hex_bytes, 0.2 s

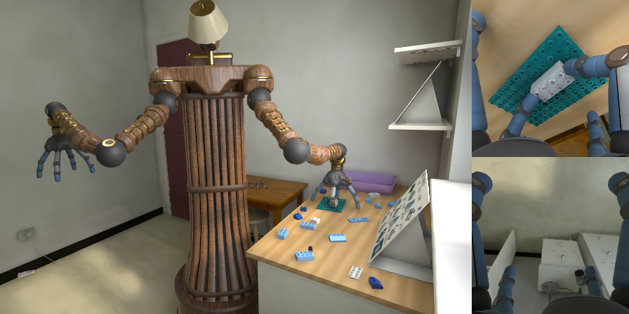R -801 280 1189, 0 100 0, 26 0 -97, 195, tips 0 -110 179, 109 0 179, 0 109 179, -109 0 179. L 512 536 1343, -3 100 2, -50 0 -87, 57, tips 0 38 170, 116 0 177, 0 -38 170, -116 0 177. Base. Camera 566, -1 20 98, 100 4 0

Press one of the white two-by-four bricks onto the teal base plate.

8008008008008008000008008008008008008008008008008008008008017EC827800800800C8A800800800800800800800800800800800800800800800
